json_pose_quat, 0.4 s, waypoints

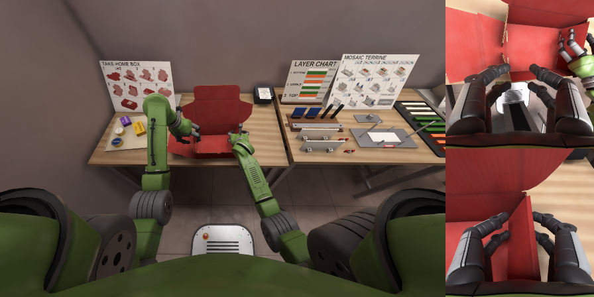R 627 -84 49, 80 0 -60, 1 -100 2, 34, tips 19 -25 147, 18 25 147, -18 25 147, -18 -25 146. L 524 144 160, 21 -27 -94, 1 -96 28, 30, tips 19 23 147, 18 -23 147, -18 -23 146, -18 23 147. Base. Head 0 57. Camera 101 1 726, 54 0 -84, 0 -100 0
{"right": {"position": [0.627, -0.084, 0.049], "rotation": [0.005, 0.895, 0.009, 0.446], "gripper": 0.034, "thumb": [0.019, -0.025, 0.147], "index": [0.018, 0.025, 0.147], "middle": [-0.018, 0.025, 0.147], "ring": [-0.018, -0.025, 0.146]}, "left": {"position": [0.524, 0.144, 0.160], "rotation": [0.138, 0.985, 0.019, 0.106], "gripper": 0.030, "thumb": [0.019, 0.023, 0.147], "index": [0.018, -0.023, 0.147], "middle": [-0.018, -0.023, 0.146], "ring": [-0.018, 0.023, 0.147]}, "base": [0.000, 0.000, 0.000], "head": [0.001, 1.002]}

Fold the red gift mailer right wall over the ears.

{"right": {"position": [0.627, -0.084, 0.028], "rotation": [0.006, 0.895, 0.009, 0.446], "gripper": 0.033, "index": [0.018, 0.025, 0.146], "middle": [-0.018, 0.026, 0.146], "ring": [-0.018, -0.024, 0.147]}, "left": {"position": [0.524, 0.144, 0.159], "rotation": [0.139, 0.984, 0.019, 0.106], "thumb": [0.018, 0.022, 0.147], "middle": [-0.018, -0.023, 0.147]}}
